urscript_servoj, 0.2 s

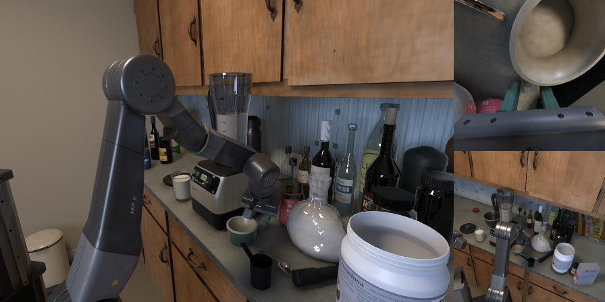R joints -55 27 90 22 46 -33, 355 417 28, -4 41 -91, -96 23 15, 35. Torso joints 388. Camera 384 -287 450, -18 95 -25, 98 18 -3
servoj([-0.9539, 0.4712, 1.5662, 0.3855, 0.8061, -0.5753])
rq_move(174)
set_torso([0.388])

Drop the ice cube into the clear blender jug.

servoj([-0.9543, 0.4718, 1.5643, 0.3835, 0.8091, -0.5728])
rq_move(186)
